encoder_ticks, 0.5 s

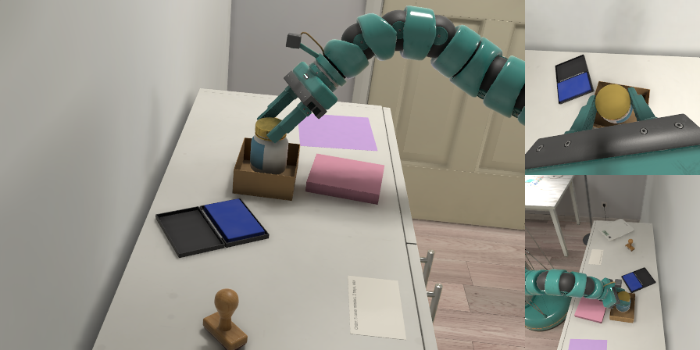R joints -1 12 27 20 71 -26 152, 765 -326 111, 65 26 -71, 37 -93 0, 55. Torso joints 703. Camera 701 768 644, 6 -86 -50, -99 -10 7
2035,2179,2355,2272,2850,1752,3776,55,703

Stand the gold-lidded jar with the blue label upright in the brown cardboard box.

2030,2173,2346,2265,2838,1763,3751,49,703
